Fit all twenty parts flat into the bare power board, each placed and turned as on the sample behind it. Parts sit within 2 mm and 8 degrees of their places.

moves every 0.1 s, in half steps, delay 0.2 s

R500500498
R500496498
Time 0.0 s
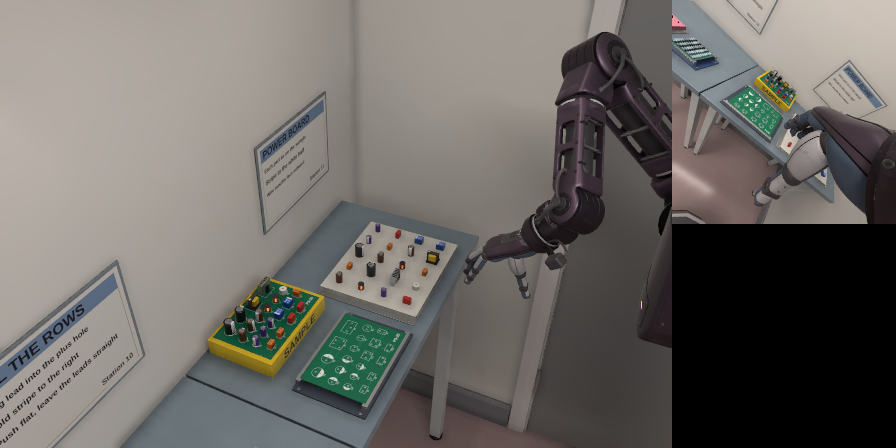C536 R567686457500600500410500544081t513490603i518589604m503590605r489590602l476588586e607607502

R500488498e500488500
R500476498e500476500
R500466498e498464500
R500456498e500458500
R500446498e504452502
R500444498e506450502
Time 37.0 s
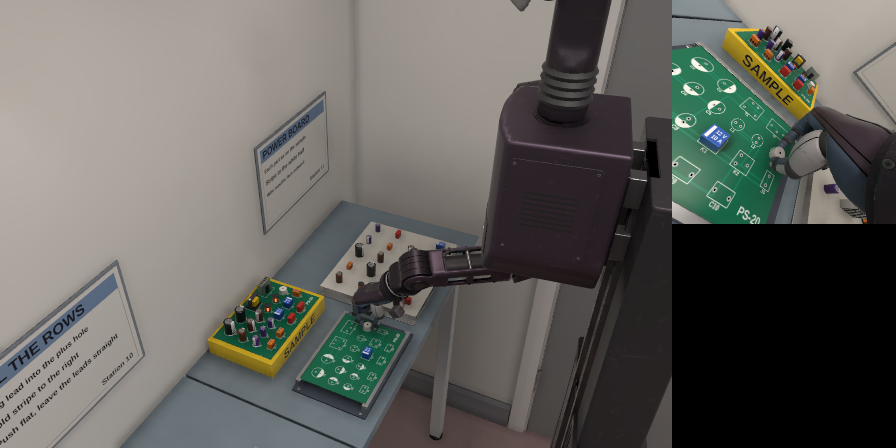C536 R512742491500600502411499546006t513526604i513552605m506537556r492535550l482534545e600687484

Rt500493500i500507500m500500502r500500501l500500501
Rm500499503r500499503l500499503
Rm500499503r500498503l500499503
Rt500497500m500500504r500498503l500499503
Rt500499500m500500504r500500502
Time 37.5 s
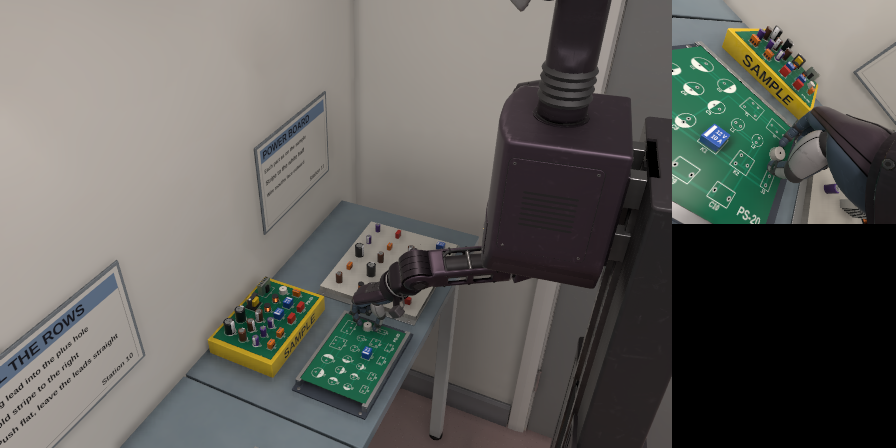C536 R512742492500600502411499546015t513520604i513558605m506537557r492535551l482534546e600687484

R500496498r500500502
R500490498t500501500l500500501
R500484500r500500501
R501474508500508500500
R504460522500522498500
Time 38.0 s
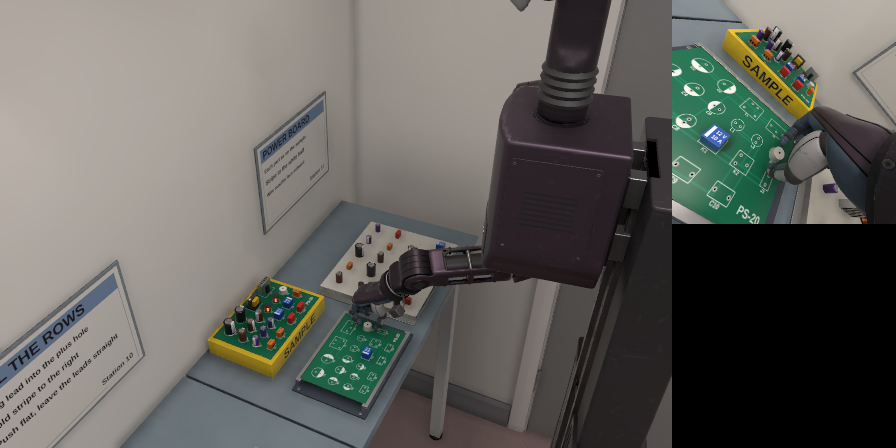C536 R513741491500600502411499546017t513518604i513560605m506536562r492533555l482533549e600687484

R511456545500538500500e500500494
R519466573500552500500e499498508
R527482598500560500500e495500514
R532492616500562500500e489502511
R533498625500562500500e481504511
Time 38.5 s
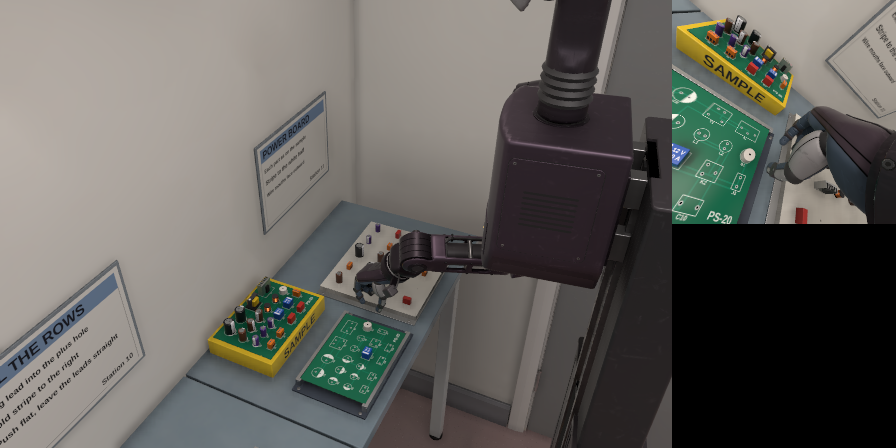C536 R515733500500600501424500565017t513519604i513560605m506536562r492533555l482533550e601687484

R535500629500562500500e473504514
R535500629500564500500e464504522
R535498629502562500500e453506519
R535500631502564498500e440504524
R535500631500564498500
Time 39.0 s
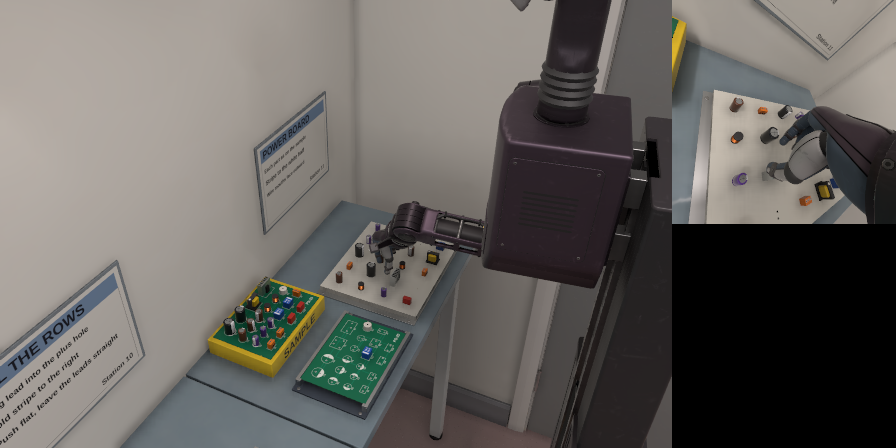C536 R524732531500600500468500595017t513519604i513560605m506536562r492534555l482533550e596688488

R534502623500562500500e427496539
R530508612502562500500e421492539
R526520590502558500500e418490530
R518532565502550500500e424488525
R508538535502532500500
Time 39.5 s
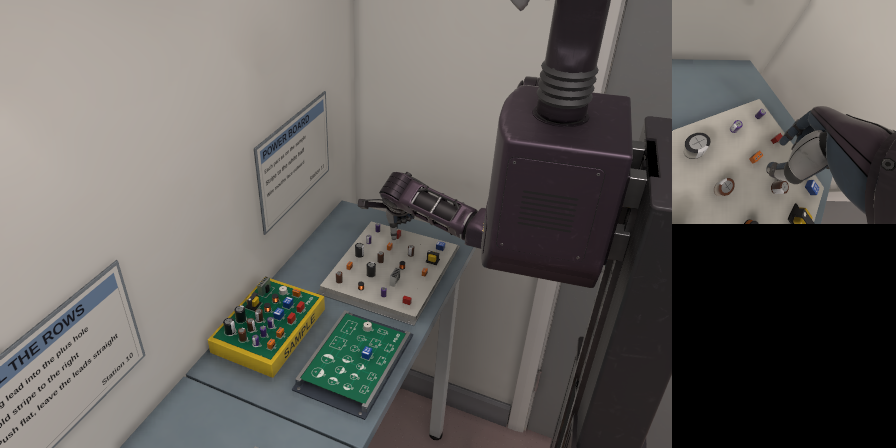C536 R532732563500600499522501598017t513519604i513560605m506536562r492534555l482533550e579688496

R501534512
R502524502
R500516498500500500500
R500508498
R498506498
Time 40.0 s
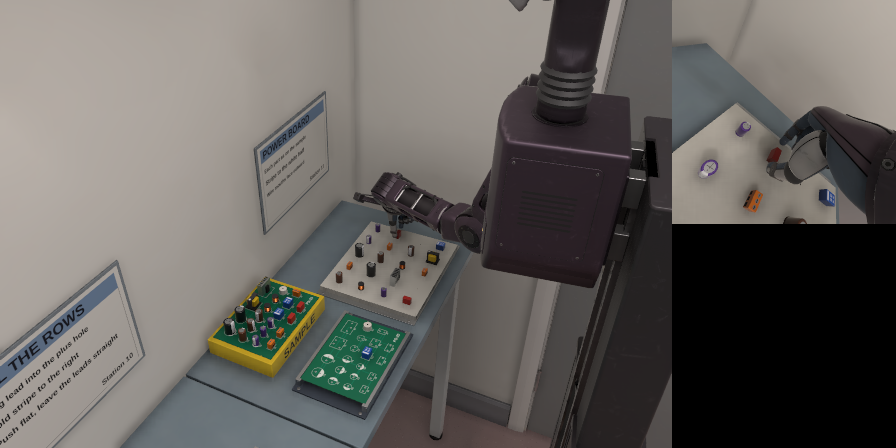C536 R535740572500600500545500589017t513519604i513560605m506536562r492534555l482533550e569686499

hold
hold
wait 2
Rt500505500i500495500
hold
Ri500495500
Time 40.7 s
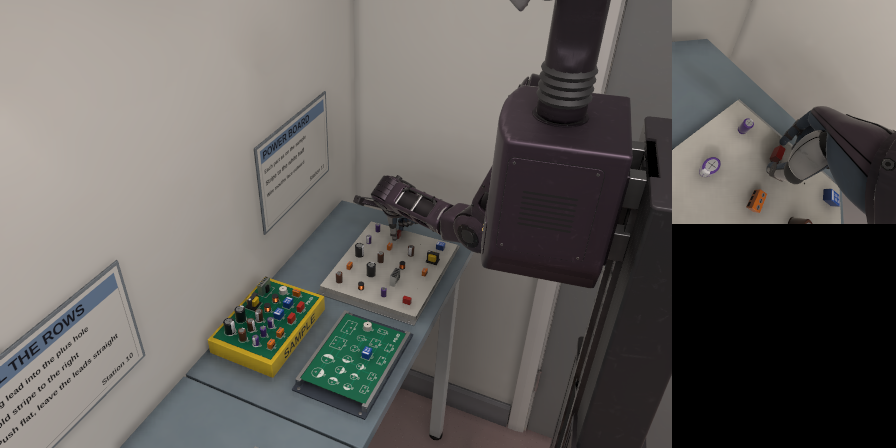C536 R535742572500600500545500589017t513519604i513560605m506536562r492534555l482533550e568685500

Rt500504500i500495500
Rt500504500i500495500
Ri500495500
Rt500504499i501495499
Rt501513496i502487495m500500498r500501498l500500499
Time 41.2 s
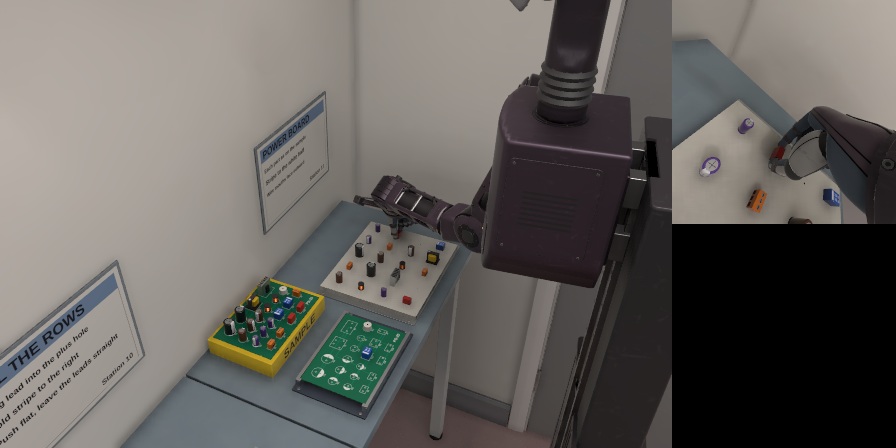C536 R535742572500600500545500589007t513525605i513553606m506536562r492534555l482533550e568685500

Rt502521492i504479491m500500497r500500497l501500498
Rt502523491i504478490
Rt502523491i504477490m500500497r500500498l501501498
Rm500500497r500500498l501500498
Rr500500498l500500498
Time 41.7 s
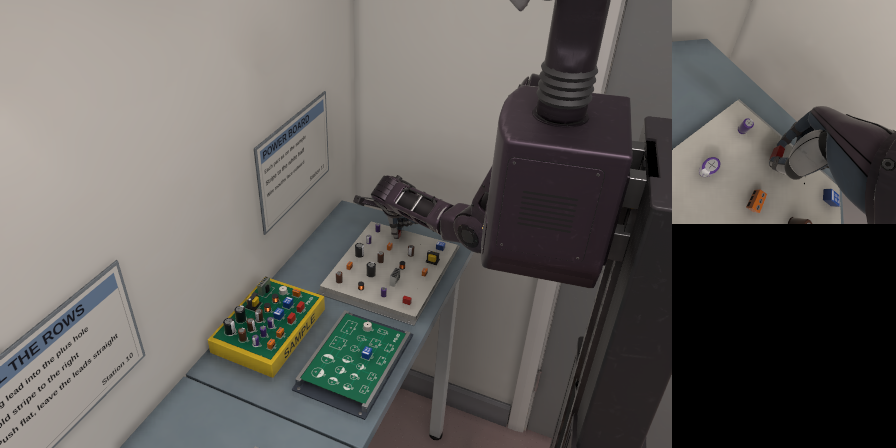C536 R535742572500600500545500589005t513527604i514551605m506536559r492534553l483533548e568685500

Rm500500497r500500498l500500498
hold
R500498498t503523491m500500497r500500498l500500498
R500490498
R500480498
R500468498m500501499r499501499l500501499
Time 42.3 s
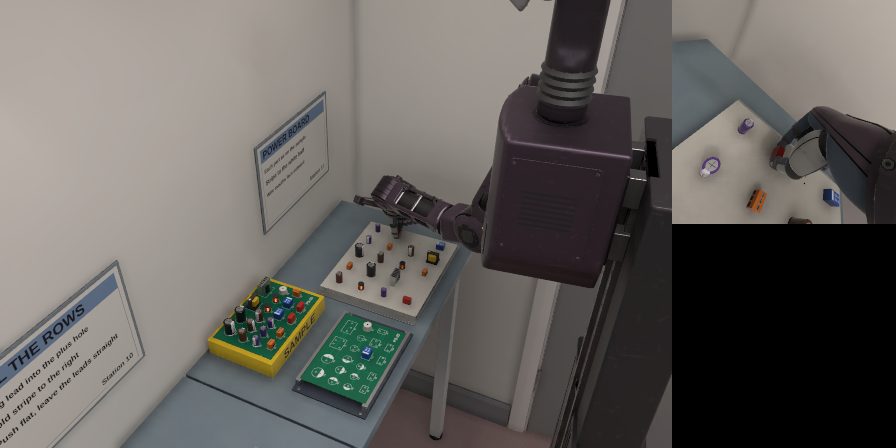C536 R535742572500600500545500589005t513527604i514551605m506537554r492534549l482533544e568685500

R500458496500498500500
R499454490500486500500
R495456480500470500500
R495466462500454498500t504523491r500501499l500501499
R492478445500442500500
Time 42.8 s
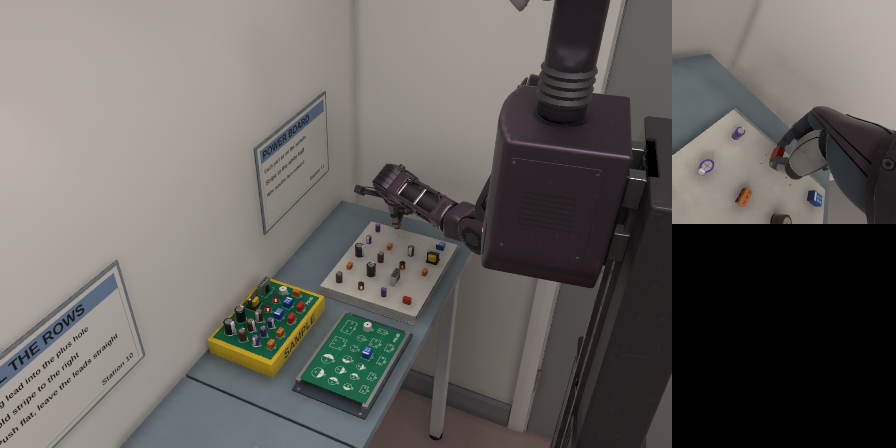C536 R535733571500600500540500592005t513527604i514551605m506538553r491534548l482534543e570686498

R489490431500436500500
R487496423500436500500
R488500419500438500500e580496479
R488500419500438500500
R487500421498436500500
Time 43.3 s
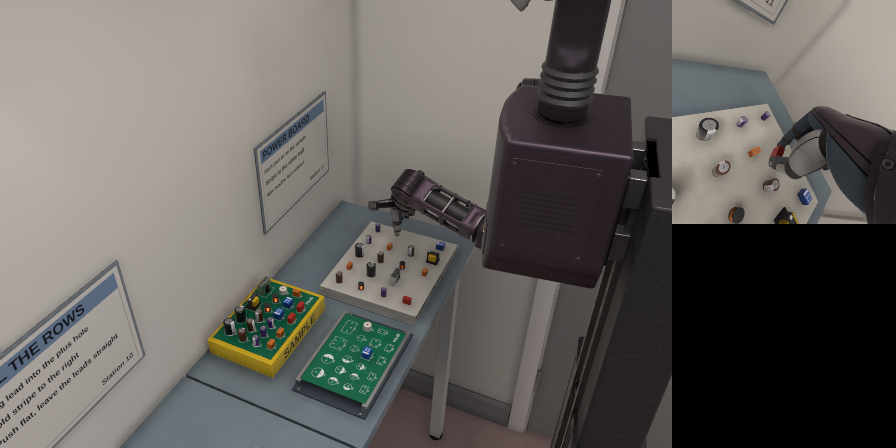C536 R532729556501600500490500600005t514527604i514551605m506538553r491535547l482535542e586689491

R487500421498436500500
R487500421498436502500
R485502421498436502500
R485500421500436500500
R485500421500436500500
